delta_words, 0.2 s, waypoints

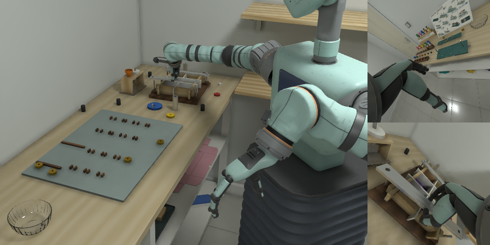R -32 730 1769, -3 100 -1, 27 2 96, 11, tips 13 22 91, 14 54 92, 5 38 53. L 106 466 560, 0 100 0, 91 0 42, 81, tips 13 10 103, 18 -89 104, 3 -90 105. Base. Camera 828, 1 48 88, 100 -2 0

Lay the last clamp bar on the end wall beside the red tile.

R right 3 down 4 near 3 tipaway 1 cw 3 tipleft 1 close 11t501508496i502490495m500500500 L right 1 tipaway 0 B500501500
